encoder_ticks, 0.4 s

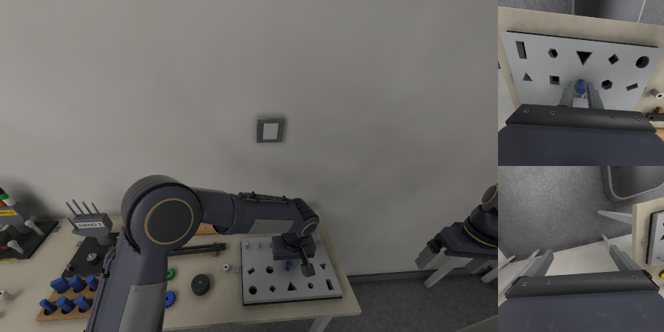R joints 20 1 -30 97 -13 67 -35, 268 -527 153, 0 0 -100, 19 98 0, 110. L joints -42 54 14 87 -27 59 69, 356 -158 52, 1 0 -100, 2 100 0, 24. Torso joints 410. Base. Camera 58 -10 658, 79 -7 -60, -9 -100 0
2274,2060,1710,3151,1897,2812,1652,110,1566,2658,2204,3039,1736,2725,2833,24,410,0,0,2048

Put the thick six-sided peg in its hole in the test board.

2274,2060,1710,3152,1897,2811,1653,110,1605,2560,2231,3096,1744,2765,2810,24,411,0,0,2048
